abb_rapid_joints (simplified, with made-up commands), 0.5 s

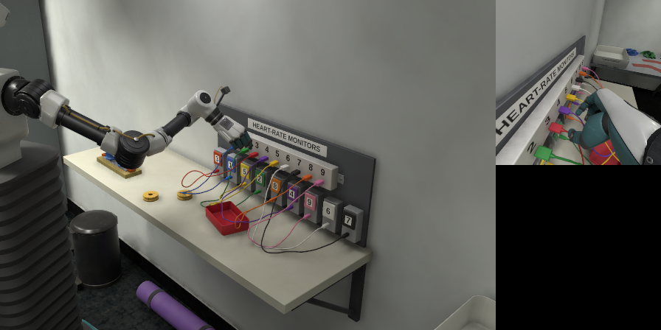R joints 16 60 82 13 -86 117, 425 -722 1113, 48 -24 -84, -44 -90 0, 17, tips 15 24 124, 15 70 125, 7 44 74, -10 40 66, -21 39 60. Torso joints 444. Base. Camera -1238 -1391 1829, 85 34 -41, 37 -93 1
MoveAbsJ [15.7,59.7,81.9,12.5,-85.6,116.9], v10, fine, tool0;
g_MoveTo 17.3;
Set_thumb [15.2,24.3,124.4];
Set_index [15.5,69.6,125.1];
Set_middle [6.6,43.5,74.2];
Set_ring [-9.8,40.1,66.0];
Set_little [-21.5,39.4,59.7];
Set_torso [444.5];
Set_base [0.0,0.0,0.0];

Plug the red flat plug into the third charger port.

MoveAbsJ [13.8,60.0,85.6,8.8,-90.8,114.8], v30, fine, tool0;
g_MoveTo 39.8;
Set_thumb [15.2,9.3,124.4];
Set_index [15.5,84.6,125.1];
Set_middle [6.6,43.2,74.0];
Set_ring [-9.9,40.3,65.3];
Set_little [-21.5,39.4,59.4];
Set_base [0.1,-0.1,0.0];
